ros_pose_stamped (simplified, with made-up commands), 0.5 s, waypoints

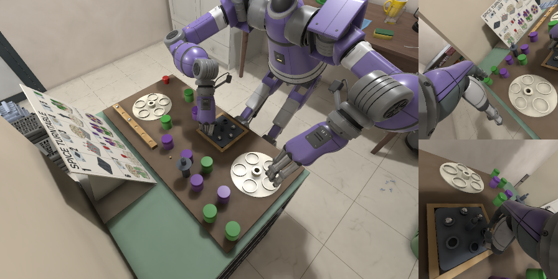R 496 37 39, 0 -1 -100, 71 71 -1, 2, tips 18 34 106, 18 58 108, 6 45 64, -10 42 57. L 525 363 202, 0 0 -100, -93 38 -1, 96, tips 15 12 123, 21 -106 124, 4 -106 125, -13 -107 122. Base. Camera 845 431 652, -41 -47 -79, -73 68 -3
right_pose: {position: {x: 0.4958, y: 0.0369, z: 0.0386}, orientation: {x: -0.383, y: -0.924, z: 0.003, w: 0.000}}
right_gripper: {position: 0.0023}
right_thumb: {thumb_x: 0.0176, thumb_y: 0.0339, thumb_z: 0.1060}
right_index: {index_x: 0.0183, index_y: 0.0577, index_z: 0.1078}
right_middle: {middle_x: 0.0064, middle_y: 0.0447, middle_z: 0.0641}
right_ring: {ring_x: -0.0098, ring_y: 0.0420, ring_z: 0.0573}
left_pose: {position: {x: 0.5251, y: 0.3626, z: 0.2020}, orientation: {x: -0.559, y: 0.829, z: -0.003, w: 0.001}}
left_gripper: {position: 0.0960}
left_thumb: {thumb_x: 0.0151, thumb_y: 0.0120, thumb_z: 0.1231}
left_index: {index_x: 0.0211, index_y: -0.1057, index_z: 0.1242}
left_middle: {middle_x: 0.0040, middle_y: -0.1062, middle_z: 0.1253}
left_ring: {ring_x: -0.0125, ring_y: -0.1069, ring_z: 0.1216}
base: {forward: 0.0000, left: 0.0000, turn_left: 0.000}

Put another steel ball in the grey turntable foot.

right_pose: {position: {x: 0.4952, y: 0.0373, z: 0.0293}, orientation: {x: -0.383, y: -0.924, z: -0.001, w: 0.002}}
right_gripper: {position: 0.0001}
right_thumb: {thumb_x: 0.0176, thumb_y: 0.0348, thumb_z: 0.1061}
right_index: {index_x: 0.0184, index_y: 0.0566, index_z: 0.1076}
right_middle: {middle_x: 0.0064, middle_y: 0.0448, middle_z: 0.0641}
right_ring: {ring_x: -0.0098, ring_y: 0.0421, ring_z: 0.0573}
left_pose: {position: {x: 0.5250, y: 0.3626, z: 0.2019}, orientation: {x: -0.559, y: 0.829, z: -0.003, w: 0.001}}
base: {forward: -0.0002, left: 0.0002, turn_left: 0.000}
